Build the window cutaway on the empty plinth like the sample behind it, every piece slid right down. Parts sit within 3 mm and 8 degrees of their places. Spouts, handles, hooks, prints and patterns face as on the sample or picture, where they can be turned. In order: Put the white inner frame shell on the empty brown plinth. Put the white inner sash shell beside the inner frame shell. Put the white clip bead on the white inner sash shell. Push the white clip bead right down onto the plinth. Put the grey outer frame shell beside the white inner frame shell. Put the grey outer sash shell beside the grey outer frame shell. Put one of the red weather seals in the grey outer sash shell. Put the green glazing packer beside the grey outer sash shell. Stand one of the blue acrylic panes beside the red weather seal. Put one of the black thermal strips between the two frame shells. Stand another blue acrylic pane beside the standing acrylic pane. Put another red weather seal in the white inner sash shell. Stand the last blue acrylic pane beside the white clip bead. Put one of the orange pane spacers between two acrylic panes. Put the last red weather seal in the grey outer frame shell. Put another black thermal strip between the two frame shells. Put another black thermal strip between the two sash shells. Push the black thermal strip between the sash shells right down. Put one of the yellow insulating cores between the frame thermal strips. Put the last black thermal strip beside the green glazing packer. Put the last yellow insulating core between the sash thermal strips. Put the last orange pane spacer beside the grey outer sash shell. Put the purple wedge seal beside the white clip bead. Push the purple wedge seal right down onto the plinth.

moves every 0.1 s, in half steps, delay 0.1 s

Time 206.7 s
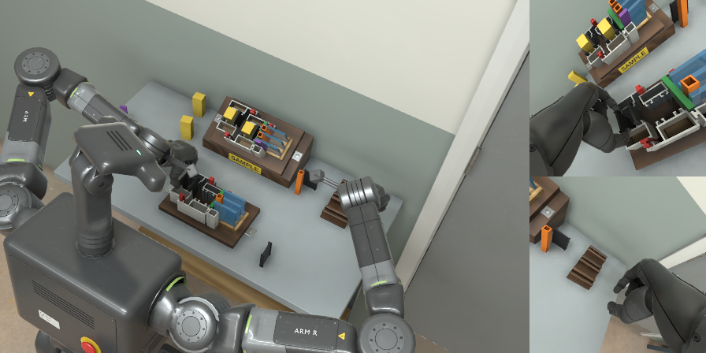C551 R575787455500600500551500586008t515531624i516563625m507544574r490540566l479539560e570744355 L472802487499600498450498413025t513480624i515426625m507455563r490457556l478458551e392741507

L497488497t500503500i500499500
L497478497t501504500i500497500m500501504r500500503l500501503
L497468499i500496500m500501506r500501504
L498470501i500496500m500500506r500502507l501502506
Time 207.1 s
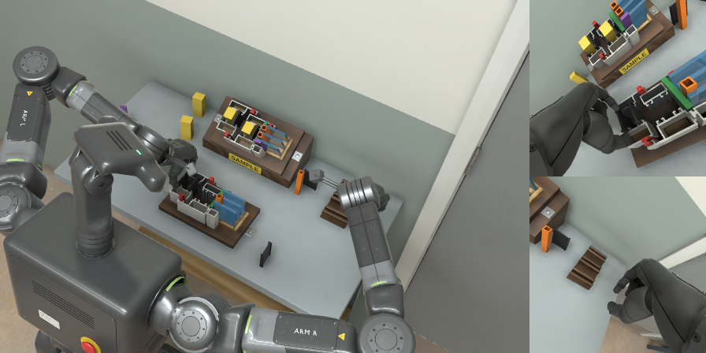C551 R575787455500600500551500586008t515531624i516563625m507544574r490540566l479539560e570744355 L472798487499600498450498413030t514484624i515423625m507456566r490458558l478459553e392739506

L498482501i500499500m500500506l500501503
Lm500500505r500500504l500500503
Lt501500500m500501504r500500502l500500502
L497498499r500500502
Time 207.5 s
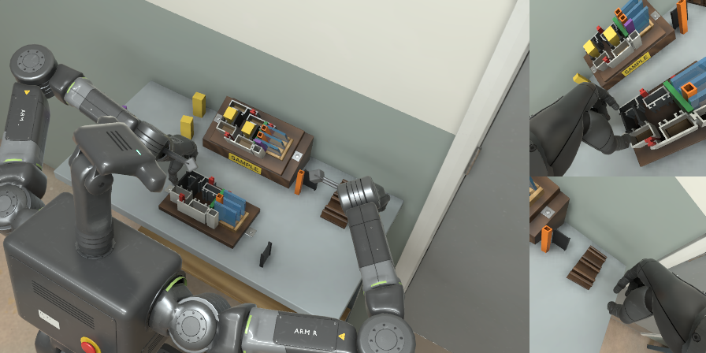C551 R575787455500600500551500586008t515531624i516563625m507544574r490540566l479539560e570744355 L472796487499600498450498413031t515485624i515421625m507457573r490459564l478460558e391738506

R496496502t500496500i499504500 L498496501t500501500i500499500
R489490515502500504500t500495500 L499488513501508502500t500501500r500500502l501500501
R479482534503500507500t500496500 L501482528502518504500
R466484564507500512500 L500482543504526505500l500501501
R457492585511500515500e499466572 L499488550504528505500l500501501
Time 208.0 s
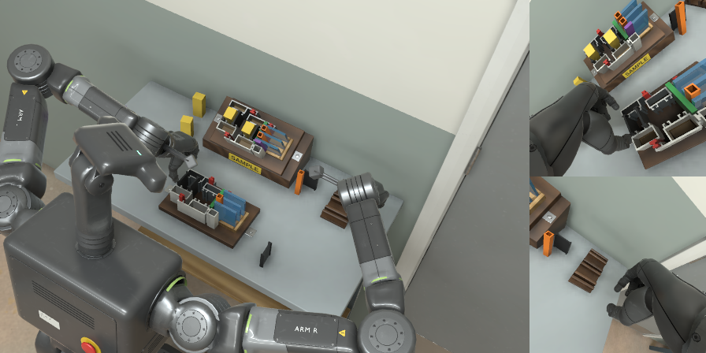C551 R572785459497600501551500586014t515526624i515566625m507544574r490540566l479539560e570741361 L472794490497600499444498417032t515485624i515421625m507457574r490459566l479460559e387738506

R450502598511500517500i500501500 L500492554506530504500
R448506601512500519500 L500494554506532504500
R448514601512500519500 L502494553506532504500e472506496
R451524598512500519500 L502496553506532504500
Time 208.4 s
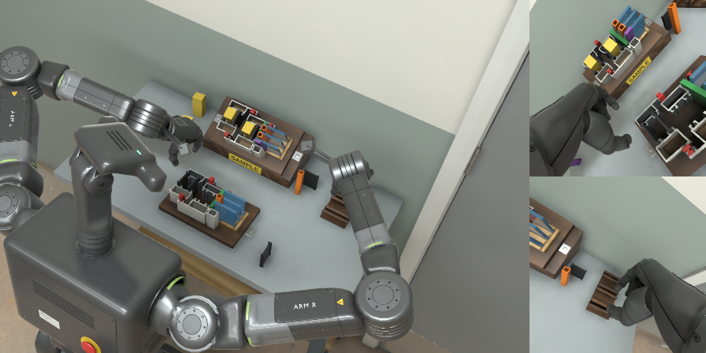C551 R563786479485598508551501586015t515526624i515567625m507544574r490540566l479539560e570736377 L473793501494600504428498430032t515486624i515421625m507457574r490459566l479461560e381740505

R455536590513500516500 L502496553506532504500
R459550579511500517500 L500498554508532503500
R472554553510500513500 L502496553508532503500
R486550525507502508500 L502496551508532503500
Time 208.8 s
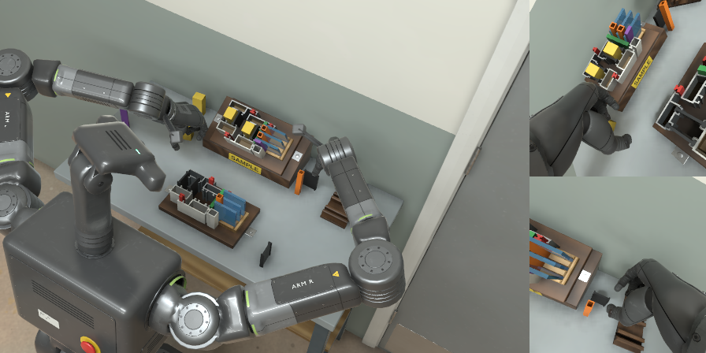C551 R554794497473595515551501586015t515526624i515567625m507544574r490540566l479539560e568740391 L473793512492599510415499447032t515486624i515421625m507457574r490459566l479461560e377742505

R497532503504502505500 L502496551508532503500
L502496551507532501500
L500498554507532501500
L500498554509532501500
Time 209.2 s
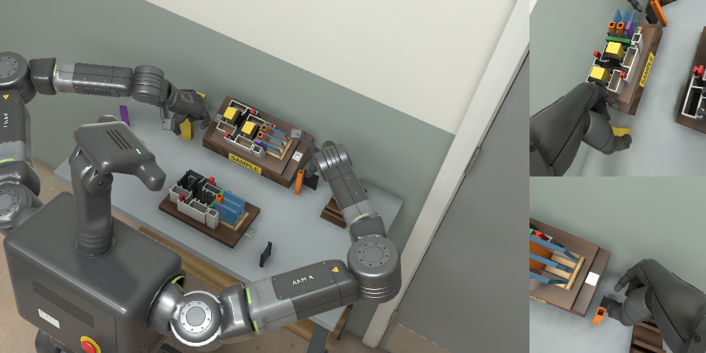C551 R553800498470594517552500586015t515526624i515567625m507544574r490540566l479539560e569742392 L474792523493599516406499467032t515486624i515421625m507457574r490459566l479461560e375745505

L500500554509532501500e501508502
Re498494505 L500498554509532501500
L500498552509532501500
L502498551508532499500
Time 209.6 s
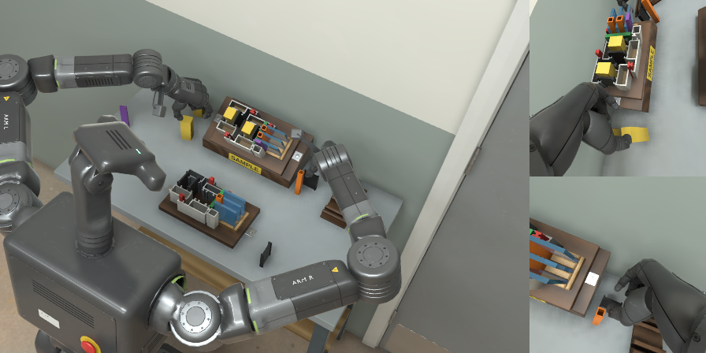C551 R553800498470594517552500586015t515526624i515567625m507544574r490540566l479539560e569742392 L474792534496597522401499488032t515486624i515421625m507457574r490459566l479461560e376747506

L502498551508532499500
L500500554508532499500
L500500554508532499500
L500500554508532499500
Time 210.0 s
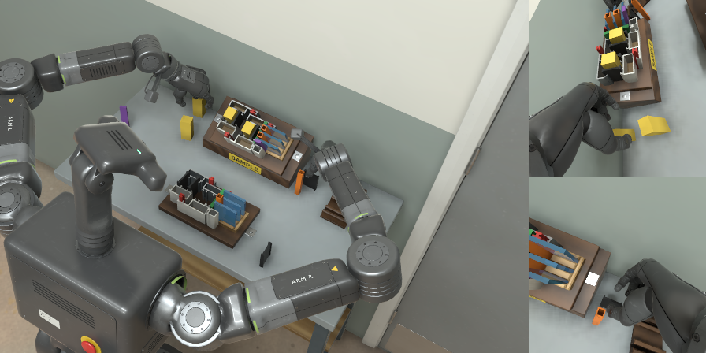C551 R553800498470594517552500586015t515526624i515567625m507544574r490540566l479539560e569741392 L475793545502596527400500510032t515486624i515421625m507457574r490459566l479461560e379752507

L502502551508532499500
L502504551510532498500
L500512543507526497500e535514505
L500518530506520498500
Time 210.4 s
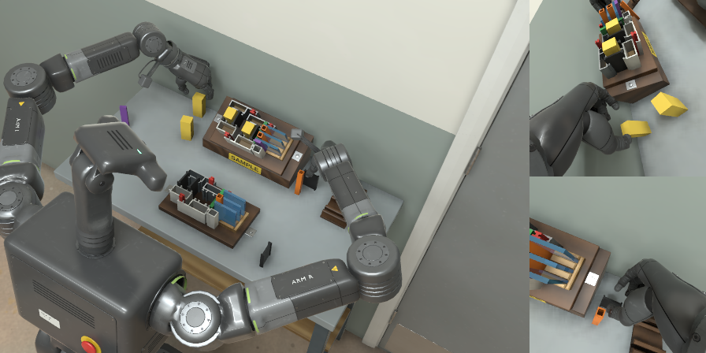C551 R553800498470594517552500586015t515526624i515567625m507544574r490540566l479539560e569741392 L476793556510595531405500530032t515486624i515421625m507457574r490459566l479461560e386755509

L497514514
hold
hold
hold
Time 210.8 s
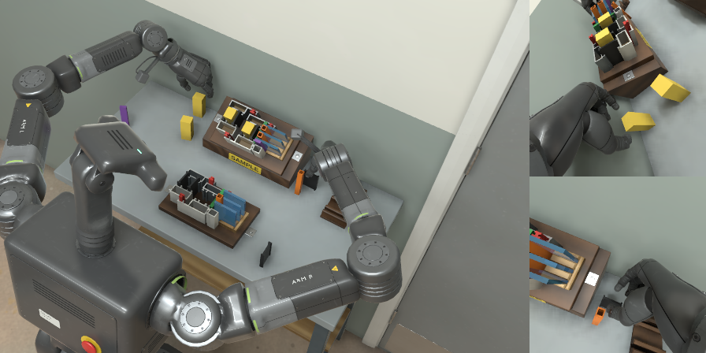C551 R553800498470594517552500586015t515526624i515567625m507544574r490540566l479539560e569741391 L476796559512594532407500536032t515486624i515421625m507457574r490459566l479461560e387756509

L499498498
hold
hold
R499498498 L501496497
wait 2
